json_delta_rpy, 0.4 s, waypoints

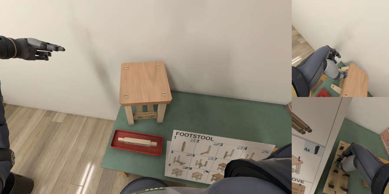R 127 -610 47, 10 25 -96, 89 -46 -3, 0, tips 17 36 124, 17 51 126, 6 45 63, -10 43 56, -22 42 51. L 661 202 524, 22 -86 -45, -83 -41 38, 37, tips 15 -11 125, 15 -82 125, 6 -43 74, -10 -40 66, -21 -39 59. Base. Head -14 54. Camera 121 -17 842, 58 -14 -80, -24 -97 0

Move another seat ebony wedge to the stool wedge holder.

{"right": {"position": {"x": -0.1, "y": -0.1, "z": -2.5}, "rotation": {"roll": 0.1, "pitch": 0.0, "yaw": 0.0}, "thumb": {"thumb_x": 1.5, "thumb_y": 10.7, "thumb_z": -3.5}, "index": {"index_x": 0.6, "index_y": -4.4, "index_z": -2.2}, "middle": {"middle_x": 0.0, "middle_y": 0.0, "middle_z": 0.1}, "ring": {"ring_x": -0.1, "ring_y": 0.1, "ring_z": 0.1}, "little": {"little_x": 0.4, "little_y": 0.0, "little_z": 0.0}}, "left": {"position": {"x": 0.4, "y": -0.5, "z": -0.1}, "thumb": {"thumb_x": 0.4, "thumb_y": 0.2, "thumb_z": -0.1}, "index": {"index_x": 0.8, "index_y": -0.2, "index_z": 0.0}, "middle": {"middle_x": -0.1, "middle_y": -0.2, "middle_z": -0.4}, "ring": {"ring_x": -0.1, "ring_y": 0.6, "ring_z": -0.6}, "little": {"little_x": -0.6, "little_y": -0.1, "little_z": -0.5}}, "base": {"forward": 0.0, "left": -0.1, "turn_left": 0.0}}
